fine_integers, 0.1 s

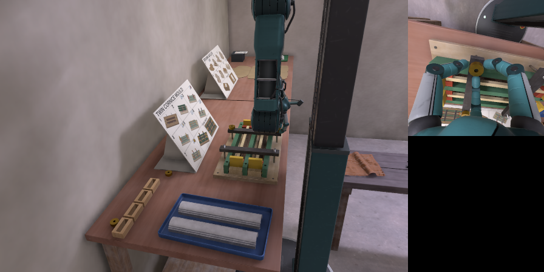R 56 -249 90, 0 0 -100, 33 94 0, 35, tips 0 -26 152, 22 13 151, -22 13 152. Base. Camera 10 947 701, 28 -84 -47, -96 -27 -8
5578,-24941,8982,5230,30951,4,3486,0,-2590,15177,2242,1294,15149,-2199,1270,15172,0,0,0

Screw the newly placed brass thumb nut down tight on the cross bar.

5578,-24852,8965,5284,30924,10,3726,0,-2629,15189,2338,1334,15196,-2314,1363,15217,-17,0,-2
